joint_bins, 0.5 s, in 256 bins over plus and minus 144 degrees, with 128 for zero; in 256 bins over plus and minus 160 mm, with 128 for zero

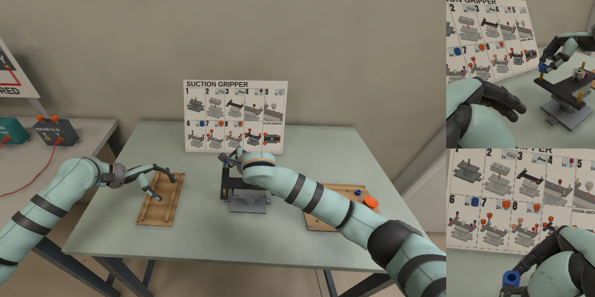R joints 49 24 -52 93 34 -73 122, 556 20 138, 23 57 -79, 95 -32 4, 5, tips 13 28 104, 13 54 106, 6 37 59. L joints 17 47 -14 103 110 -68 33, 439 188 151, -26 -72 -65, -94 34 0, 55, tips 12 -6 105, 18 -73 106, 3 -73 106. Torso joints 341. Base. Camera 98 6 627, 73 4 -68, 6 -100 0

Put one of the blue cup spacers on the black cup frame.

126 127 127 126 125 131 127 0 128 128 128 128 128 128 128 128 128 128 128 128 128 128 128 128 174 128 128 128 128 128 128 128 128 128 128 128 128 128
